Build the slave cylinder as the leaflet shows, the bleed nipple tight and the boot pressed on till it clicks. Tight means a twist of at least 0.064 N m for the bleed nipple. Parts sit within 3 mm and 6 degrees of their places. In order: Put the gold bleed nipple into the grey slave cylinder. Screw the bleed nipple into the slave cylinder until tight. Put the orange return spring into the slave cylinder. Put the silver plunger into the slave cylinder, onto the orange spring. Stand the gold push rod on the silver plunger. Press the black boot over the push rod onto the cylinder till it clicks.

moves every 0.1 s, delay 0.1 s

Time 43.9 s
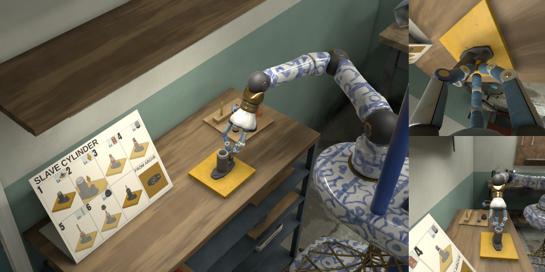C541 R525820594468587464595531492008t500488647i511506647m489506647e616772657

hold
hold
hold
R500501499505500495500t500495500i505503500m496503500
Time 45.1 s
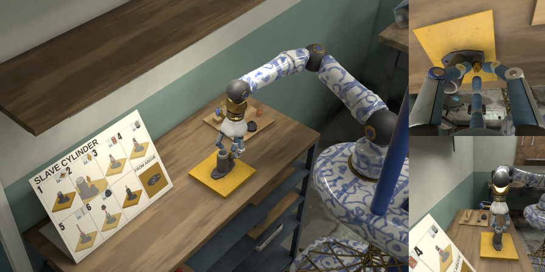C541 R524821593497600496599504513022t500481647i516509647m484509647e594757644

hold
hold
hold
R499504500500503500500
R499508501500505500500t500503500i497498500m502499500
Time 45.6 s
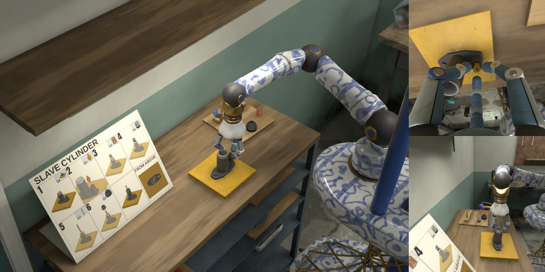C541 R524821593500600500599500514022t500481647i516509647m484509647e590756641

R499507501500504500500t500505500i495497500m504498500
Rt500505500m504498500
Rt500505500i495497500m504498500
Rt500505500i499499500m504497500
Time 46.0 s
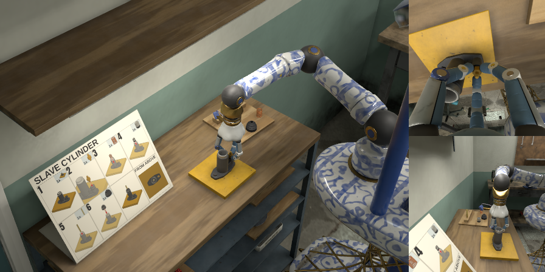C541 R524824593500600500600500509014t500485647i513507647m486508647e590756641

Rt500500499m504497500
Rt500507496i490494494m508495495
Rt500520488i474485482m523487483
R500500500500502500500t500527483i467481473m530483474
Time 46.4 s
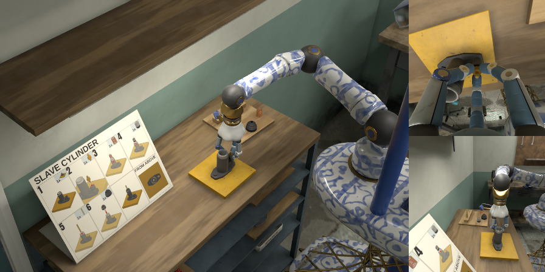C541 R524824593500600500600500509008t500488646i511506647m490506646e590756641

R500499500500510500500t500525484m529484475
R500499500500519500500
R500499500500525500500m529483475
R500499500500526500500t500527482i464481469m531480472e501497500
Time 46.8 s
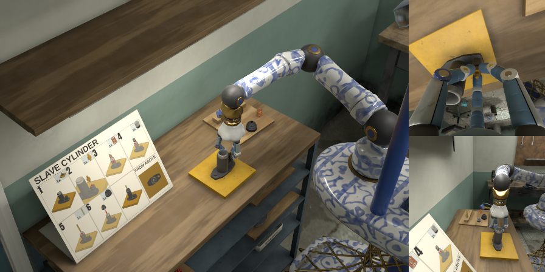C541 R524824593501600500599500486008t500488646i513504647m491507646e590754640

R500499500500526500500t500530478i460481463m533478466
R500500501499524500500t500533475i456481457m535475461
R501500501499515501500
Ri456481458m534474461
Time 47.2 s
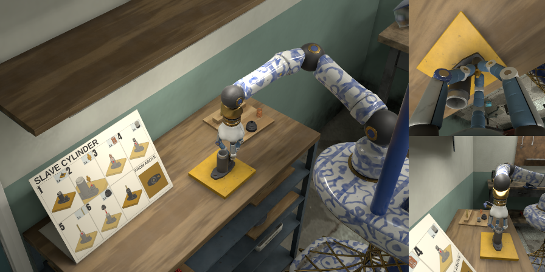C541 R523824593501600500591499458009t500488646i515502647m493510646e590753639

Rm534474461
hold
R501499501i456482459m534475462
R501499501500494501500t500525483i464486471m527480474
R501498501500488501500t500508495i483497490m509491492
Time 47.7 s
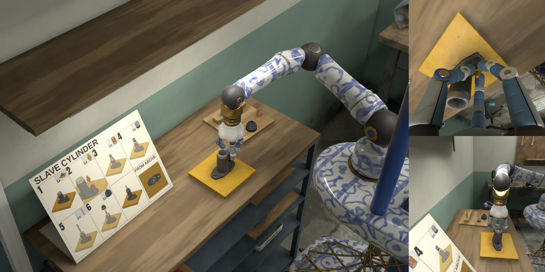C541 R523824593501600500590499456009t500488646i515501647m494510646e590753639

R501498501499490501500t500495500i501504499m494500500
Rt500493501i503506500m491501501
R501498501500499501500t500493501i503507500m490501501
Rt500496501m493500501
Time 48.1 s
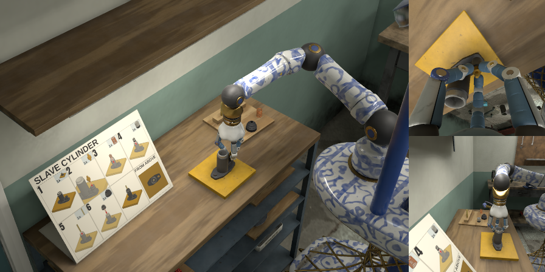C541 R524823593501600500594499466015t500484646i515505646m489510646e590753640

Rt500499500i500502500m498499500
Rt500501500
R500500500500499500500m501500500
R500500500500495500500
R500500500500491500500
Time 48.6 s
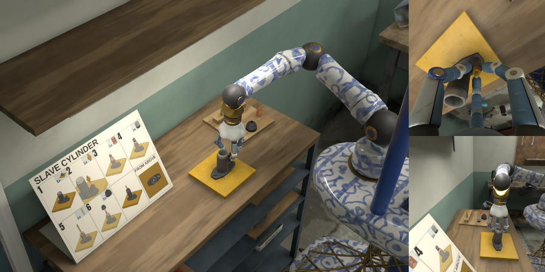C541 R524823593500600500594500467022t500481647i516510646m483509646e591753640

R500500499500488500500
R500501499500487500500e499506501
R500501500500488500500
R500500501500491500500
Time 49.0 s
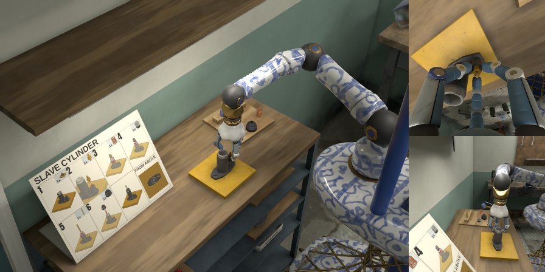C541 R524824593500600500599500484021t500481647i516509646m484509646e590755640

R500500500500495500500
R500500500
hold
Rt500503500i498499500m502499500
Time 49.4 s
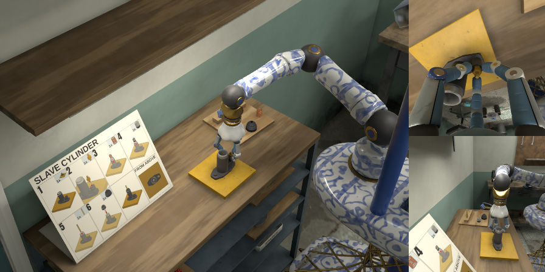C541 R523824593500600500600500491021t500481647i516509646m484509646e590755640

Rt500505500i496498500m504498500
Rt500505500i496498500m504498500
Rt500505500i496497500m504498500
Rt500505500i496497500m504497500
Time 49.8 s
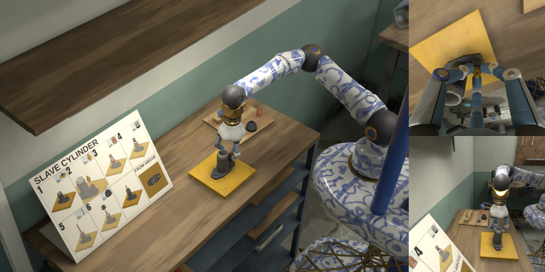C541 R523824593500600500600500491013t500486647i513508647m487508647e590755640

Rt500500499i500499500m504497500
Rt500508496i491495495m508495495
Rt500521487i475486482m524486482
Rt500527483i469482474m530483475
Rm529484476
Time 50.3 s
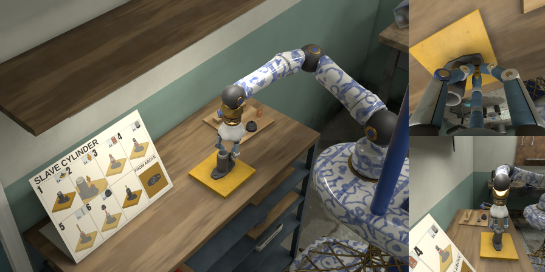C541 R523824593500600500600500491008t500488646i511507646m490506646e590755640

R500499500500501500500t500525484
R500499500500510500500
R500499500500520500500
R500499500500525501500e501497500
R500499500499524501500t500528481i465482469m531480471
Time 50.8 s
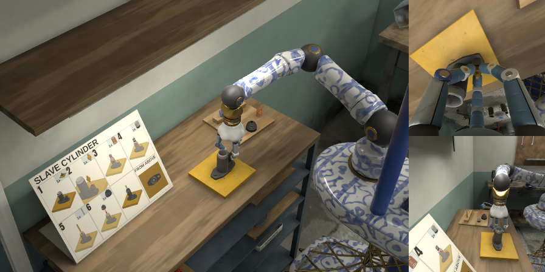C541 R523824593501600501597499477008t500489646i512505646m490507646e590754640

R500499500499515500500t500530478i461481464m533477466
R501499500500506500500t500533475i458481459m534474462
Ri457482459
R501499501
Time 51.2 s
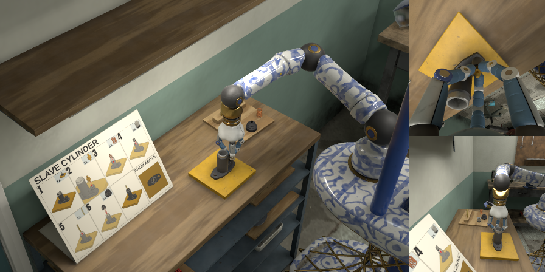C541 R523824593501600500590499456009t500489646i514503646m493509646e590753639

R501499501499499501500t500526483i464486472m528480474
R501499501500493501500t500509495i486495493m510492493
R501498501500488501500t500499500i501500500m499500500
R501498501500491501500t500499500m499501500
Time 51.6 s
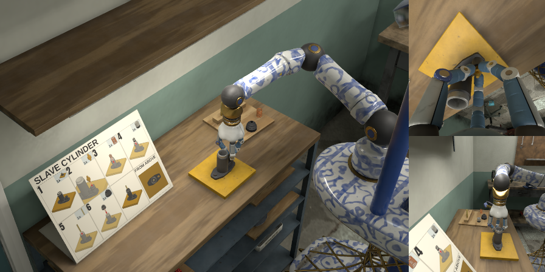C541 R523824593501600500592500462009t500488646i514504647m492509646e590754640

Rt500499500i502500500m499502500
R500499500500499500500t500498500i502501500m499501500
Rt500497499i503502500m497502499
Rt500497499
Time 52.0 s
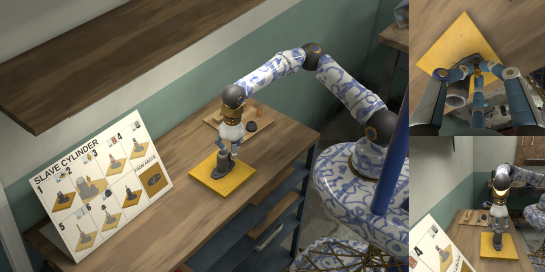C541 R523823593500600500594500467014t500485647i516504647m490510647e590754640

Rt500498500i501502500m497500500
R501500500500499500500i499503500m497499501
R501500500500496500500t500499501m497498501
R500500500500492500500i499502500
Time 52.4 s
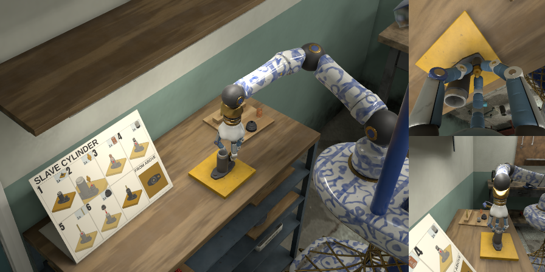C541 R524823593500600500595500468019t500482646i517507647m486510646e590754640

R500500500500488500500
R500501500500487501500m499500500
R501501500500488501500i500501500
R501500500500490500500
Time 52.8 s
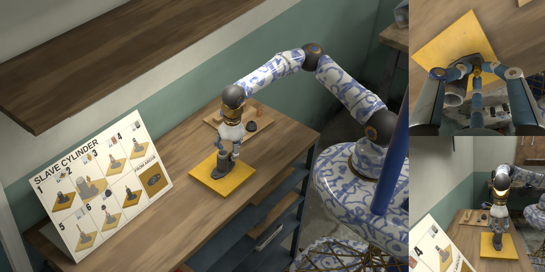C541 R524824593500600500599500484020t500482647i516509647m485509647e590754640

hold
hold
hold
Rt500506500i495497500m504497500
hold
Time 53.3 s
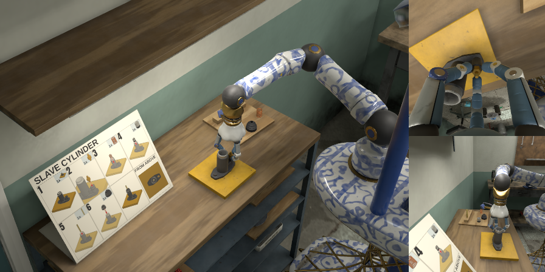C541 R524824593500600500600500491021t500482647i516509647m484510647e590754640

Rt500506500i495497500m504497500
Rt500501500i495497500m505497500
R500500500t500500499i499500499
Rt500509496i491495495m508496496
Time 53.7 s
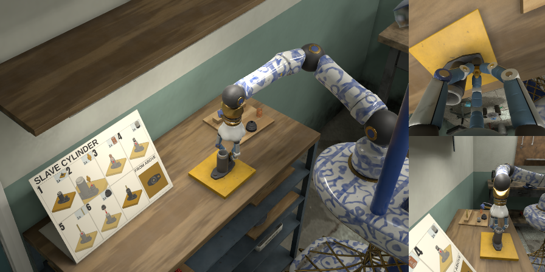C541 R524824593500600500600500490011t500486648i512507648m488507647e590754640

Rt500523487i475486481m523487482
Rt500528483i468481474m530483474
R500500500500505500500e500503501
R500500500500515500500e501501501
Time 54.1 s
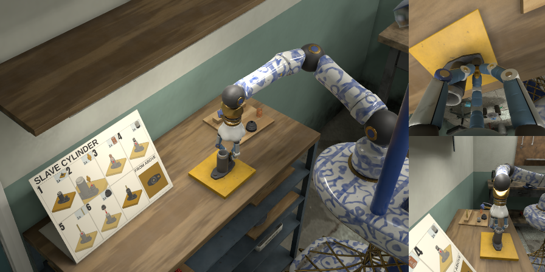C541 R524824593500600501599500488008t500488647i511506647m490506646e590755640

R500500500499522500500
R500500500499525500500t500529481i465480469m532480470
R501500501500520500500t500532477i461480463m534477465
R501500501500511500500t500534474i457480458m535475460
